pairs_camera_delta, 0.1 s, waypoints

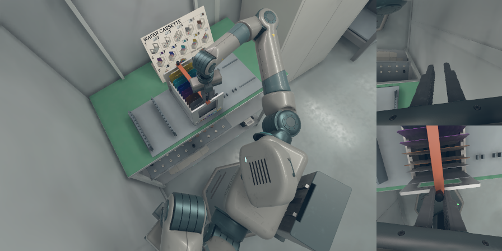R 92 -135 966, 12 37 92, 95 -32 0, 17. L -84 301 589, -30 51 81, -59 57 -58, 20. Base. Camera 1948, -12 -37 -92

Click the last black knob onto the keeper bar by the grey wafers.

R: position x=+0 y=+0 z=+0 rotation rx=+0.1 ry=-0.1 rz=+0.0 grip=-17 | L: position x=-1 y=+0 z=+0 rotation rx=+0.1 ry=+0.0 rz=+0.0 | base forward=+0 left=-1 turn_left=+0.0
